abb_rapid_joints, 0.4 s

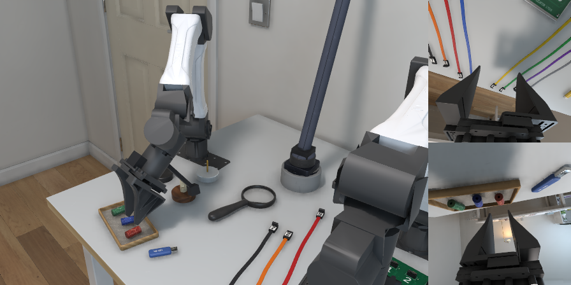R joints 30 -2 133 10 120 31, 399 -178 49, 72 -16 -67, 21 98 -1, 33. L joints 0 27 74 80 89 4, 401 291 111, -2 -2 -100, -6 100 -2, 75. Camera 836 387 586, -69 -55 -46, -62 78 0
T_ROB_R: MoveAbsJ [30.3,-1.5,132.6,9.9,120.1,31.1], vmax, fine, tool0;
T_ROB_R: g_MoveTo 33.0;
T_ROB_L: MoveAbsJ [0.4,26.5,74.2,80.5,88.7,3.6], vmax, fine, tool0;
T_ROB_L: g_MoveTo 75.0;

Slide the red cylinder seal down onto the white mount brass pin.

T_ROB_R: MoveAbsJ [30.3,-1.4,132.9,8.5,120.5,31.2], vmax, fine, tool0;
T_ROB_R: g_MoveTo 32.9;
